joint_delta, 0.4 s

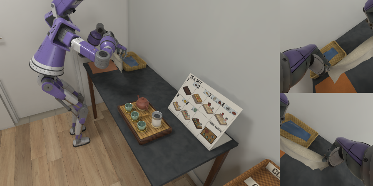R joints 80 58 -59 132 43 -87 65, 460 -179 971, 0 0 -100, 100 0 0, 0, tips 11 50 118, 20 38 121, 3 57 124, -13 47 121. L joints 49 -8 -28 123 -14 -115 21, 460 18 970, -1 0 -100, -100 0 1, 0, tips 15 -37 123, 22 -48 125, 4 -45 124, -12 -47 122. Torso joints 441. Base. Camera -65 -1518 1636, 38 72 -59, 89 -45 3

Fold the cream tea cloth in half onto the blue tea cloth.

R494510501506499506501500t508521487i498486491m501492496r500500501 L494498492502494501504500t506463479i495526485m502510494 B500500500
